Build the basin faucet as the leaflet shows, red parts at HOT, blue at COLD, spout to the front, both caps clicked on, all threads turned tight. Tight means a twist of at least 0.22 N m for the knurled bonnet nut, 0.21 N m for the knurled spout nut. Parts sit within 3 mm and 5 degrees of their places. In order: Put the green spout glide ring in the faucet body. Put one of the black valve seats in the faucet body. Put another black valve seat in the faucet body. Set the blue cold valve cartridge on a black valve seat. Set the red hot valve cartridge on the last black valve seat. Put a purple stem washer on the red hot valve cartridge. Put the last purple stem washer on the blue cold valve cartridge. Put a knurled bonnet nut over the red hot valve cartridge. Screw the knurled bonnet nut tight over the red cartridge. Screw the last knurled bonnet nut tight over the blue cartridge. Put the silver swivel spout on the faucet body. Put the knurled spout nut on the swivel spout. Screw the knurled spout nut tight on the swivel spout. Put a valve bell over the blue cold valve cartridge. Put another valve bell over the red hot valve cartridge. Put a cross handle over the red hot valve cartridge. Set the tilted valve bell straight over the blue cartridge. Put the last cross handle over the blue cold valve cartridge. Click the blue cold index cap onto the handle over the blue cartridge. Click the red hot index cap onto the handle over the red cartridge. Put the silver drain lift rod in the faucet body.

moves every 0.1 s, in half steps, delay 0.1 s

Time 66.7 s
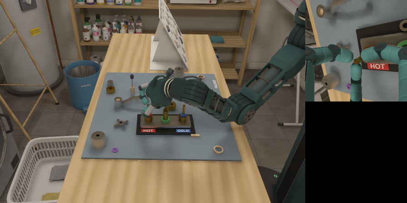C537 R496652437457583537558556441017t500485636i516509637m485508636e577651435

R501498502
R501480502
R500460503499502498500
R496462517495510497500
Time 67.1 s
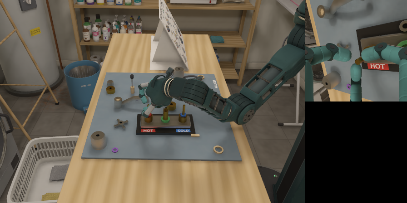C537 R496650438457583537558556441019t500483636i516509637m484509636e577650435

R493480535489518493500t500498500i501501500m499501500
R486498548484524490500t500492500i506503500m494503500
R484510555483528488500t500492500i507504500m493504500
R486516558483528488500t500494500
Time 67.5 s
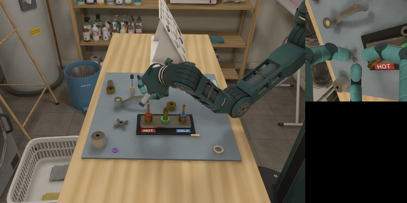C537 R495645444466587535552549430023t500480636i517510637m483510636e570643437

R486516558481528490500
R485516557481528490500
R486516558482528491500
R486520558482528491500
